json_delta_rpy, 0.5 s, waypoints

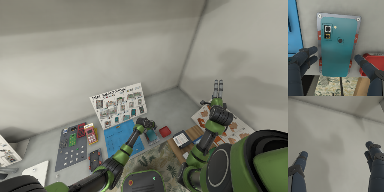R 501 -539 1273, 87 -46 19, -3 34 94, 126, tips 0 -75 146, 12 74 147, -12 74 147. L 478 -119 813, 0 -1 -100, 28 -96 1, 84, tips 0 51 145, 12 -49 147, -12 -50 146. Base. Camera 112 -13 1707, 67 -9 -73, -13 -99 0

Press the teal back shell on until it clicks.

{"right": {"position": {"x": -0.1, "y": 0.1, "z": 0.1}, "rotation": {"roll": -0.1, "pitch": 0.0, "yaw": 0.0}, "thumb": {"thumb_x": 0.0, "thumb_y": 0.1, "thumb_z": 0.0}, "index": {"index_x": 0.0, "index_y": -0.1, "index_z": 0.1}, "middle": {"middle_x": 0.0, "middle_y": -0.1, "middle_z": 0.1}}, "left": {"position": {"x": -12.8, "y": 40.1, "z": 2.1}, "rotation": {"roll": 4.5, "pitch": 1.2, "yaw": 0.0}, "index": {"index_x": 0.0, "index_y": -0.4, "index_z": 0.0}, "middle": {"middle_x": 0.0, "middle_y": -0.8, "middle_z": -0.3}}, "base": {"forward": -0.1, "left": -0.1, "turn_left": 0.0}}
